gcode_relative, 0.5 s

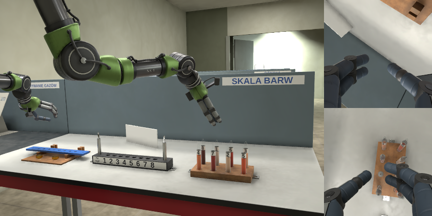R 668 -346 189, 29 -39 -87, -81 -59 0, 21, tips 0 -19 146, 12 19 147, -12 19 147. L 387 415 168, 80 2 -60, -42 74 -52, 30, tips 0 24 145, 12 -23 147, -12 -23 147. Base. Camera -157 -962 363, 67 73 -12, 73 -68 -4

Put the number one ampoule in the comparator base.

T1 G91 G1 X0.0 Y-0.8 Z-57.2 A0.0 B0.0 C0.3 S20.8
T2 G91 G1 X0.0 Y0.0 Z0.0 A0.0 B0.0 C0.0 S30.5
